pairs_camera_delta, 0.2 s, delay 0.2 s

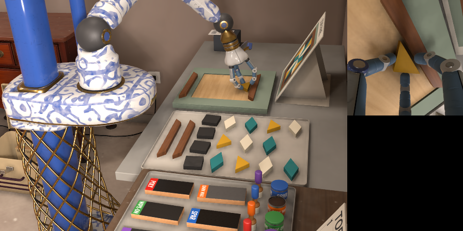R 277 -127 1820, 37 86 36, 20 30 -93, 35, tips 0 -25 147, 22 13 146, -22 13 147. Base. Camera 1594, -7 -88 -46

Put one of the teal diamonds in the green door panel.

position x=+7 y=+0 z=-2 rotation rx=-0.1 ry=+0.0 rz=+0.0 thumb thumb_x=+0 thumb_y=+1 thumb_z=+0 index index_x=+0 index_y=+0 index_z=+0 middle middle_x=+0 middle_y=+0 middle_z=+0 | base forward=+0 left=+0 turn_left=+0.0
